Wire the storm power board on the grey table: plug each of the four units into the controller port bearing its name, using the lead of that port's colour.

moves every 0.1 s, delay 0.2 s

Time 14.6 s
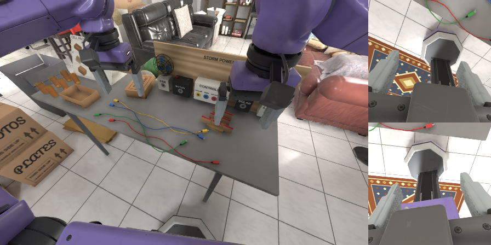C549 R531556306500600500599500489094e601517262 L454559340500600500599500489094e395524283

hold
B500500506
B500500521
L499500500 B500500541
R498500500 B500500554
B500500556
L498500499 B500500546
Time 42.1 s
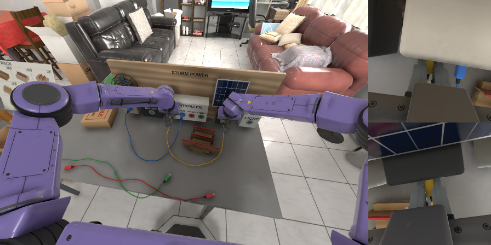C549 R551631374507591542599499484013e595545292 L483631385507590543599500484014e418550314

Re519544498
R500501500500499501518e515539498 L500501500499500500518
hold
L499501499
R501499499500500500500 L499499499500500500500
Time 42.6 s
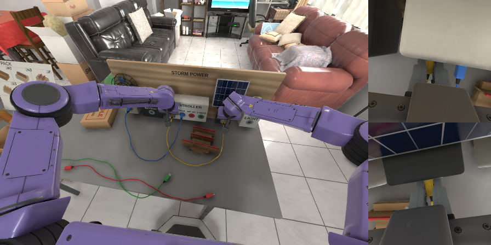C549 R551631374507591542599500484027e603559292 L483631385507590542599500484015e418550314

R500498498 L499498498
R500497498 L500497499
R499494498 L499491496e495498497
R499489496 L497480491500499500500e491492494
R496482490500501500500 L487473484500495500500
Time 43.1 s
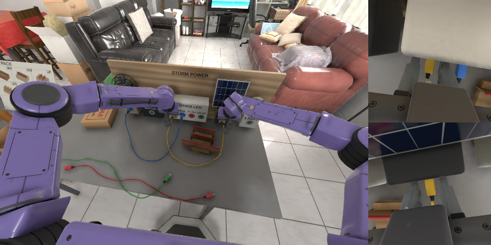C549 R551631373507591542599500484031e604563291 L483631385507591542599500484032e418549314

R492476483 L469471476500488500500
R484475475500503500500 L451477472500482500500
R476480469500504500500 L439486470500477500500e460482472
R469487466500506500500 L432495471500474500500e460488472
R464494465500507500500 L430500472499472500500e460493471
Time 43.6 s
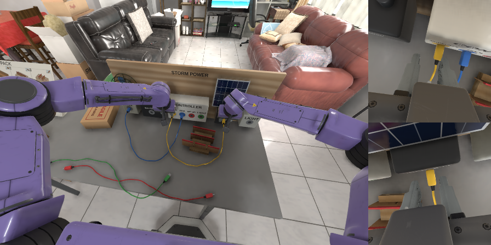C549 R549624369507591542599500483031e605559289 L476623379503590543600500493032e411543309

R463499465500507500500 L430502473499472500500e463495471
R462501464500508500500 L430503473499471501500e463498470
R462502464500508500500 L430503472500471501500
R461502464499508500500 L429503472500471501500
R461503464499507500500 L429503472500472500500
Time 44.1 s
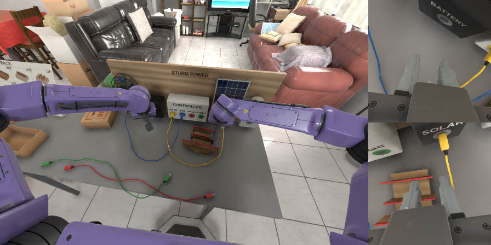C549 R537621357511590541597500475031e602555291 L451622369489590541596499526032e396540298

R461503464499507500500 L430503472499472500500e465511463
R461503464500507500500 L430503472499472500500e465517462
R462503464500508500500 L430503471499471501500e466522461
R462503464500508500500 L430503471499471501500e467526459
R462503464500508500500 L430503471499471501500e468536458
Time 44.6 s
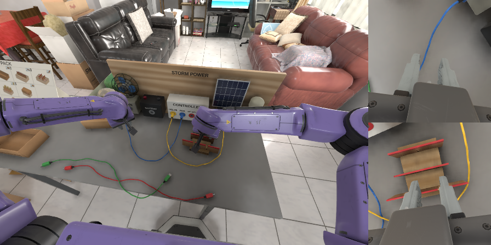C549 R522622343515591539594500465031e592553296 L425623359476591535581499559032e382543285

R461503464500507500500 L431503471499471501500e468555456
R461503464500507500500 L432503471500472501500e471575455
R461503464500507500500 L432504470500472501500e479583457
R461503464499508500500 L431504470500472501500
R461503464499508500500 L430504469499471501500
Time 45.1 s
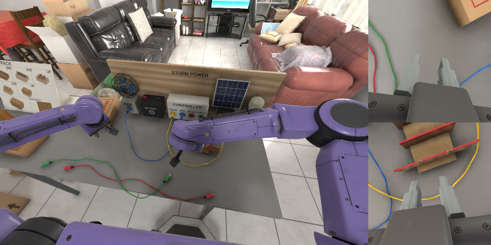C549 R508623330519590538590500456031e578552301 L399623348465591523555500584032e369559268

R462503464500508500500 L429503469499471501500
R462503464500507500500e455507503 L430503469499471501500
R462503464500507501500 L430503469499471501500
R462505465500507501500 L431503469499471501500
R462508465500507500500 L431503469499471501500
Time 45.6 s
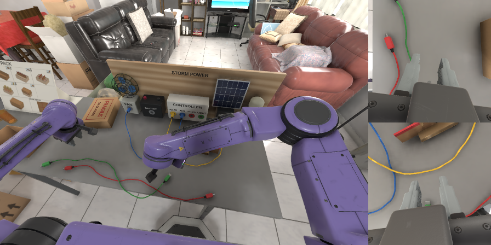C549 R493625316523591536585499447031e562553304 L374624337459591510522499598032e367585254

R467514469500507500500 L433507470499472501500e501505485
R474521475 L436514471499473501500e502506487
R483526484 L447523475499478501500e502506490
R491526491 L465530483500485501500
R497521496500501501500 L482530491
